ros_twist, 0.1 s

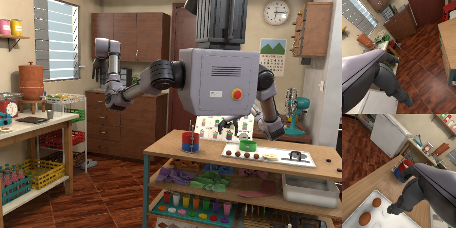R 498 -320 921, 3 6 -100, 39 92 7, 78, tips 15 0 125, 25 93 126, 5 94 125, -11 40 67, -27 37 60. L 592 425 1214, 0 0 -100, -100 0 0, 96, tips 15 12 123, 26 -105 124, 5 -106 125, -16 -106 122, -40 -102 103. Base. Camera -1178 521 1357, 95 -27 -18, -26 -96 4

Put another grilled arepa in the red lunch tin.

right_twist: {linear: {x: -0.105, y: -0.203, z: -0.053}, angular: {x: -0.02, y: -0.09, z: -0.15}}
right_gripper: {position: 0.078}
right_thumb: {thumb_x: 0.000, thumb_y: 0.000, thumb_z: 0.000}
right_index: {index_x: 0.000, index_y: 0.000, index_z: 0.000}
right_middle: {middle_x: 0.000, middle_y: 0.000, middle_z: 0.000}
right_ring: {ring_x: 0.000, ring_y: 0.000, ring_z: 0.000}
right_little: {little_x: 0.000, little_y: 0.000, little_z: 0.000}
left_twist: {linear: {x: 0.000, y: 0.000, z: 0.000}, angular: {x: 0.00, y: 0.00, z: 0.00}}
left_gripper: {position: 0.096}
left_thumb: {thumb_x: 0.000, thumb_y: 0.000, thumb_z: 0.000}
left_index: {index_x: 0.000, index_y: 0.000, index_z: 0.000}
left_middle: {middle_x: 0.000, middle_y: 0.000, middle_z: 0.000}
left_ring: {ring_x: 0.000, ring_y: 0.000, ring_z: 0.000}
left_little: {little_x: 0.000, little_y: 0.000, little_z: 0.000}
cmd_vel: {linear: {x: 0.000, y: 0.000}, angular: {z: 0.00}}
